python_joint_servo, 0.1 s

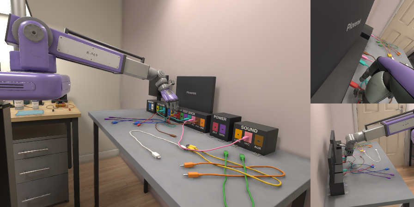R joints -17 79 131 -38 -77 113, 697 82 71, 22 7 -97, 12 -99 -4, 3, tips 16 31 123, 15 65 123, 7 33 73, -8 28 67, -17 31 58. Torso joints 682. Base. Camera 262 -756 248, 35 93 -14, 94 -34 5
arm.servo_j([-0.298, 1.383, 0.131, -0.656, -1.341, 1.974])
arm.gripper.move(0.003)
arm.move_thumb(0.016, 0.031, 0.123)
arm.move_index(0.015, 0.065, 0.123)
arm.move_middle(0.007, 0.033, 0.073)
arm.move_ring(-0.008, 0.028, 0.067)
arm.move_little(-0.017, 0.031, 0.058)
torso.move(0.682)
base.move(0.000, 0.000, 0.000)

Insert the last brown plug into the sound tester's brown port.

arm.servo_j([-0.297, 1.404, 0.105, -0.650, -1.414, 2.018])
arm.gripper.move(0.005)
arm.move_thumb(0.016, 0.030, 0.123)
arm.move_index(0.015, 0.066, 0.123)
arm.move_middle(0.006, 0.035, 0.082)
arm.move_ring(-0.009, 0.031, 0.074)
arm.move_little(-0.018, 0.031, 0.066)
